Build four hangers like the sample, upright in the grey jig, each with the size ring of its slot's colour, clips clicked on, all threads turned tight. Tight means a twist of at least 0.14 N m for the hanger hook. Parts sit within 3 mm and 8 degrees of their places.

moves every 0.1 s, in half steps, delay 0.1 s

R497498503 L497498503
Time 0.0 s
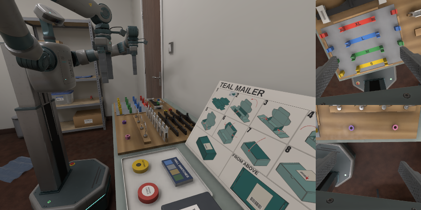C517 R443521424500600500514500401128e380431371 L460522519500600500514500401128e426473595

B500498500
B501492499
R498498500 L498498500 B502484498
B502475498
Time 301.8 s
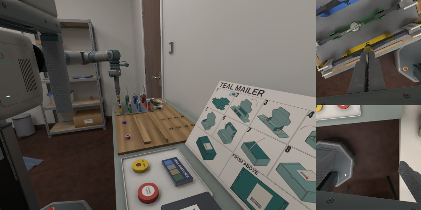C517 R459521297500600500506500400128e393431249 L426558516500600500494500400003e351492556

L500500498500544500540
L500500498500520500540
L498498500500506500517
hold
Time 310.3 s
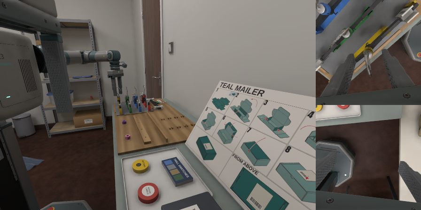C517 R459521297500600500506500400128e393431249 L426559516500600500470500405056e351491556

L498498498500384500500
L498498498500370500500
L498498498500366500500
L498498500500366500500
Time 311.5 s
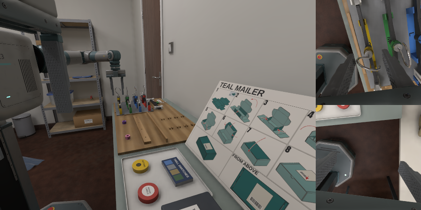C517 R459521297500600500506500400128e393431249 L426559515500600500595500531056e352491556

L498498500500366500500
L498498498500366500500e505508503
L498500498500364500500
L498498498500364500500
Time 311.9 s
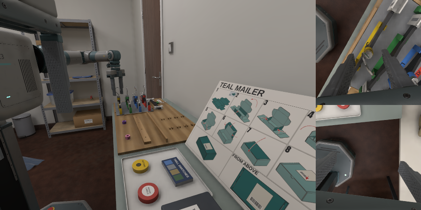C517 R459521297500600500506500400128e393431249 L426559515500600500546500589056e352491556

L498498498500364500500
L498498500500366500500
L498498500500366500500
L498498500500366500500
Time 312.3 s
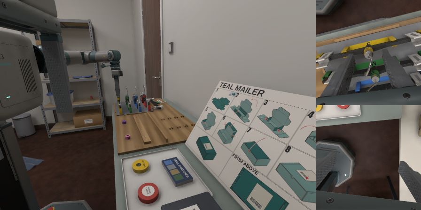C517 R459521297500600500506500400128e392431249 L426559515500600500470500595056e352492556

L498498498500366500500
L498498498500366500500
L498498498500366500500
L498498498500366500500
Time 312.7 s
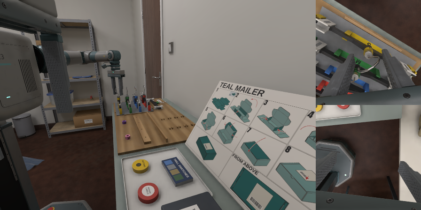C517 R459521297500600500506500400128e392431249 L426559515500600500412500547056e352491556

L498498500500364500500
L498498500500370500500
L498498500500392500500
L498498498500422500500
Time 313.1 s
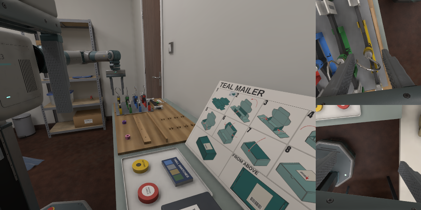C517 R459521297500600500506500400128e392431249 L426559516500600500404500473056e351491556

L498500498500456500500
hold
hold
L498498498500500500460
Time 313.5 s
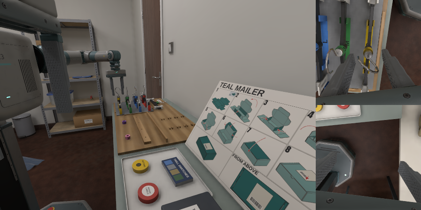C517 R459521297500600500506500400128e392431249 L426559516500600500414500448056e351491556

L498498498500500500460
L498498498500500500460
L498498498500500500473
hold
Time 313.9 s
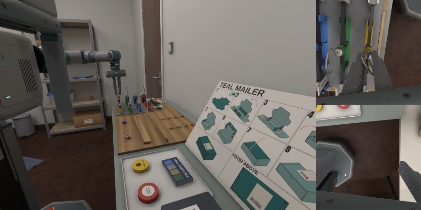C517 R459521297500600500506500400128e392431249 L426559515500600500414500448016e351491556

hold
hold
hold
hold
L498498498500544500500
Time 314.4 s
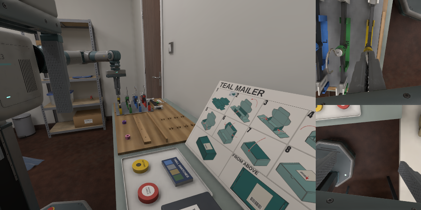C517 R459521297500600500506500400128e392431249 L426559516500600500414500448003e351491556

L498498498500590500500
L498498498500626500500
L498498498500636500500
L498498498502638500500
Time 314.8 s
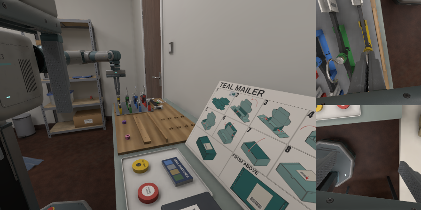C517 R459521297500600500506500400128e392431249 L426559516500600500401500485003e351491556

L498498498500640500500
L500498498500640500500
L500498498500640500500
L500498498500640498500
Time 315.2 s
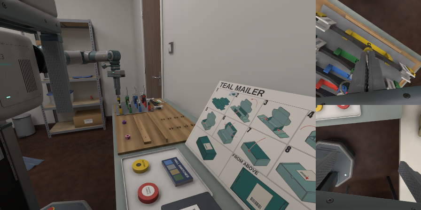C517 R459521297500600500506500400128e392431249 L426559516500600500420500561003e352491556

L498498498500640498500
L498498498500640498500
L498498498500640500500
L498498498500640500500
